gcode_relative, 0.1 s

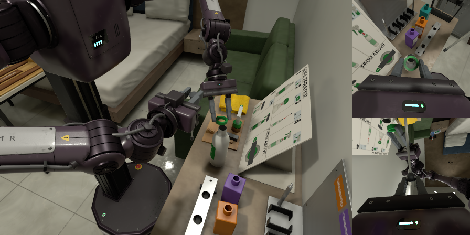R 427 -42 1203, 9 99 -12, -100 9 1, 25. L 485 66 1051, 36 -55 -75, -84 -54 -1, 40. Base. Camera 590 -450 1522, -35 65 -67, 90 44 -4

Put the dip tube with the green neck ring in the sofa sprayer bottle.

T1 G91 G1 X0.0 Y0.0 Z0.0 A0.0 B0.0 C0.0 S20.9
T2 G91 G1 X1.9 Y-2.7 Z-2.4 A-1.4 B-0.8 C0.0 S35.1
